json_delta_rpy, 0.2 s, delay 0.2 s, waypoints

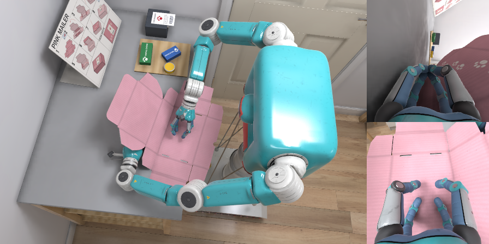R 371 16 877, 17 65 -74, 55 -69 -48, 43, tips 0 -28 123, 28 0 123, 0 28 123, -28 0 123. L 559 48 885, 1 -99 -14, 73 -9 67, 3, tips 0 8 123, 7 0 123, 0 -8 122, -7 0 122. Base. Camera 365 531 2115, 0 -42 -91, -99 -10 5

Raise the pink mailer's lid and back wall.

{"right": {"position": {"x": -5.3, "y": -7.0, "z": -8.2}, "rotation": {"roll": -0.7, "pitch": -0.1, "yaw": -8.1}, "grip": 0.47, "thumb": {"thumb_x": 0.0, "thumb_y": -0.4, "thumb_z": 0.0}, "index": {"index_x": 0.1, "index_y": 0.0, "index_z": 0.0}, "middle": {"middle_x": 0.0, "middle_y": 16.6, "middle_z": 2.8}, "ring": {"ring_x": -12.6, "ring_y": 0.0, "ring_z": 3.1}}, "left": {"position": {"x": 12.5, "y": 75.5, "z": 2.7}, "rotation": {"roll": 4.9, "pitch": -5.7, "yaw": 2.8}, "grip": 0.00, "thumb": {"thumb_x": 0.0, "thumb_y": -3.1, "thumb_z": -1.8}, "index": {"index_x": -4.9, "index_y": 0.0, "index_z": -2.6}, "middle": {"middle_x": 0.0, "middle_y": 3.7, "middle_z": -1.8}, "ring": {"ring_x": 2.8, "ring_y": 0.0, "ring_z": -2.0}}, "base": {"forward": 0.2, "left": 0.0, "turn_left": 0.0}}
